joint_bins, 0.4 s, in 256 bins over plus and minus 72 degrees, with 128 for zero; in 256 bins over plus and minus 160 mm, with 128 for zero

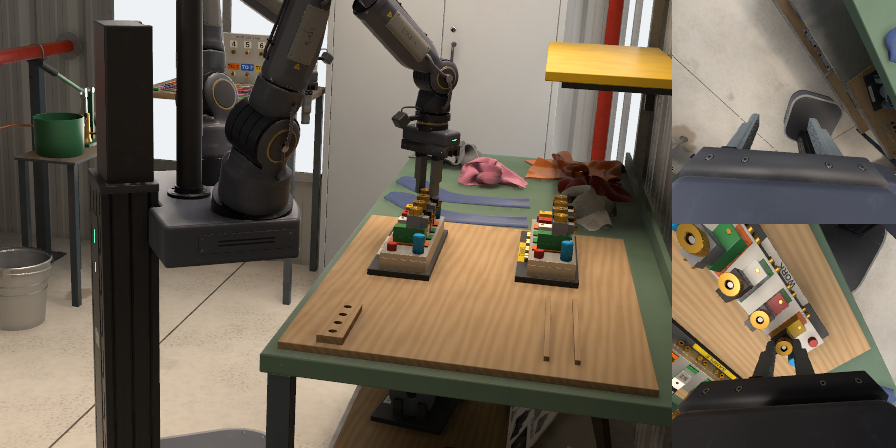R joints -21 17 -27 115 -16 49 162, 388 -254 127, 0 1 -100, -40 92 1, 24. L joints 26 2 7 115 -23 58 3, 336 360 168, 0 0 -100, 18 -98 0, 70. Torso joints 540. Base. Camera -491 -1883 562, 37 89 -27, 93 -38 4

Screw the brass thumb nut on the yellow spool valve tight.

128 128 128 128 128 128 128 90 128 128 128 128 128 128 128 162 128 128 128 128
